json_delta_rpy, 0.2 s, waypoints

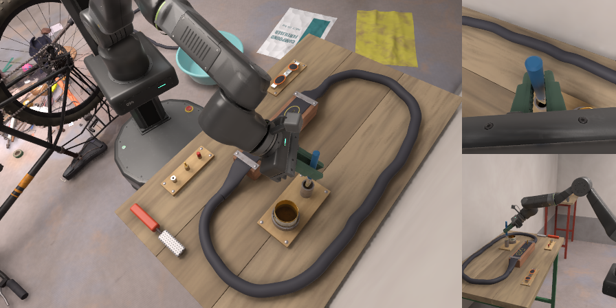R 827 149 927, 55 53 -64, 69 -73 -1, 13. Camera 995 -108 1462, -48 23 -84, 57 82 -11

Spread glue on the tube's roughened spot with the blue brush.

{"arm": {"position": {"x": 3.8, "y": -16.0, "z": 27.0}, "rotation": {"roll": 0.1, "pitch": 0.0, "yaw": 0.0}, "grip": 0.00}}
